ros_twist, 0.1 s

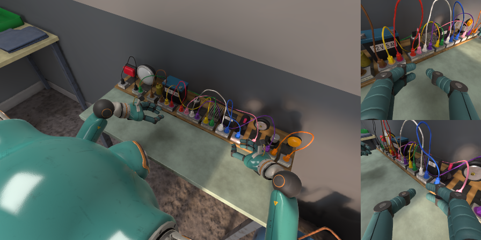R 481 -245 107, 58 65 -49, 74 -67 -1, 20, tips 0 -19 145, 12 18 147, -12 18 147. L 454 109 105, 72 -49 -49, -56 -83 0, 20, tips 0 19 146, 12 -18 147, -12 -18 147. Base. Camera 12 -221 729, 57 29 -77, 50 -86 5

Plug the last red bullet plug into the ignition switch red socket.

finished: true
